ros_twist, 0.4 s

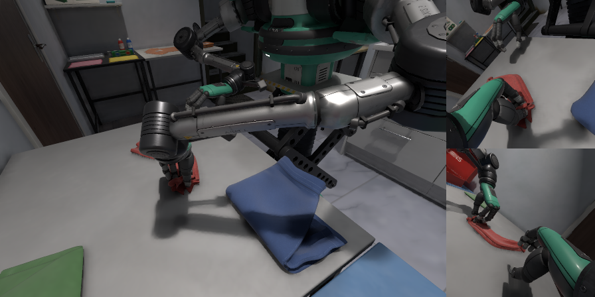R 359 -27 209, 57 8 -82, 81 11 57, 49, tips 15 15 124, 21 79 126, 4 79 125, -13 79 122, -27 81 109. L 471 152 162, 0 -3 -100, 28 96 -3, 2, tips 14 -34 125, 20 -51 126, 4 -52 125, -13 -48 122, -27 -49 109. Base. Camera 540 515 487, -34 -75 -57, -89 45 -5

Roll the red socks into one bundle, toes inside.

right_twist: {linear: {x: 0.000, y: 0.000, z: 0.000}, angular: {x: 0.00, y: 0.00, z: 0.00}}
right_gripper: {position: 0.048}
right_thumb: {thumb_x: 0.000, thumb_y: 0.000, thumb_z: 0.000}
right_index: {index_x: 0.000, index_y: 0.000, index_z: 0.000}
right_middle: {middle_x: 0.000, middle_y: 0.000, middle_z: 0.000}
right_ring: {ring_x: 0.000, ring_y: 0.000, ring_z: 0.000}
right_little: {little_x: 0.000, little_y: 0.000, little_z: 0.000}
left_twist: {linear: {x: -0.001, y: -0.013, z: 0.039}, angular: {x: 0.40, y: -0.10, z: 0.00}}
left_gripper: {position: 0.000}
left_thumb: {thumb_x: 0.000, thumb_y: 0.000, thumb_z: 0.000}
left_index: {index_x: 0.000, index_y: 0.000, index_z: 0.000}
left_middle: {middle_x: 0.000, middle_y: 0.000, middle_z: 0.000}
left_ring: {ring_x: 0.000, ring_y: 0.000, ring_z: 0.000}
left_little: {little_x: 0.000, little_y: 0.000, little_z: 0.000}
cmd_vel: {linear: {x: 0.000, y: 0.000}, angular: {z: 0.000}}
